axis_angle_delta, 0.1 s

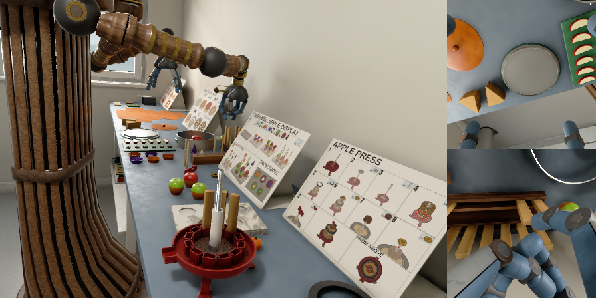R 599 371 182, -7 13 -99, 41 91 9, 0, tips 0 35 121, 30 0 179, 0 30 179, 18 0 148. L 216 602 286, 0 0 -100, 71 -71 0, 195, tips 0 110 179, 110 0 179, 0 -110 179, -110 0 179. Base. Camera 495 -1229 479, 5 96 -28, 100 -2 9

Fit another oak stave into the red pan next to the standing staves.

right position: 0.3 0.8 0.1; rotation: 0.50 -0.79 -0.35 1.0; thumb: 0.0 -0.1 -0.1; index: 0.0 0.0 0.1; middle: 0.0 0.0 0.0; ring: 0.1 0.0 -0.1
left position: 0.0 0.0 0.0
base: 0.0 0.0 0.0
